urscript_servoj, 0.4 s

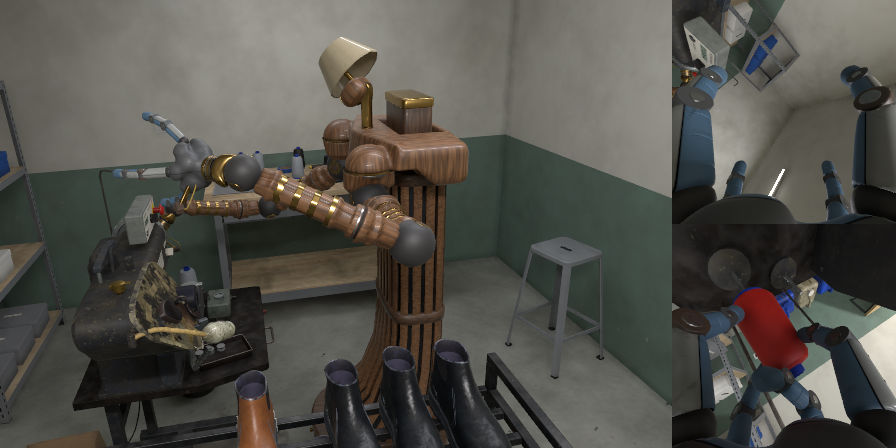R joints 44 57 -65 80 59 -57 -10, 948 -241 960, 63 39 -67, 57 35 74, 39, tips 0 -85 179, 39 -1 182, 0 -26 114, -38 -1 182. L joints 95 93 -62 107 -30 35 50, 662 440 1524, 75 -66 0, 66 75 -4, 195, tips 0 110 179, 110 0 179, 0 -110 179, -110 0 179. Torso joints 325. Base. Camera 414 1767 1823, -13 -92 -36, -99 16 -4
servoj([0.7761, 0.9929, -1.1388, 1.4025, 1.0372, -0.9971, -0.1683]) # right
rq_move(204) # right
set_thumb([0.000, -0.085, 0.179]) # right
set_index([0.039, -0.001, 0.182]) # right
set_middle([0.000, -0.026, 0.114]) # right
set_ring([-0.038, -0.001, 0.182]) # right
servoj([1.6570, 1.6219, -1.0893, 1.8750, -0.5175, 0.6193, 0.8658]) # left
rq_move(0) # left
set_thumb([0.000, 0.110, 0.179]) # left
set_index([0.110, 0.000, 0.179]) # left
set_middle([0.000, -0.110, 0.179]) # left
set_ring([-0.110, 0.000, 0.179]) # left
set_torso([0.325])
set_base([0.000, 0.000, 0.0000])

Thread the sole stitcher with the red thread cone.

servoj([0.7777, 0.9666, -1.1430, 1.3829, 1.0304, -0.9741, -0.1964]) # right
rq_move(203) # right
set_thumb([0.000, -0.084, 0.179]) # right
set_index([0.027, 0.000, 0.178]) # right
set_middle([0.000, -0.026, 0.115]) # right
set_ring([-0.025, -0.001, 0.177]) # right
servoj([1.6568, 1.6210, -1.0892, 1.8754, -0.5178, 0.6188, 0.8651]) # left
set_base([0.000, 0.000, 0.0001])
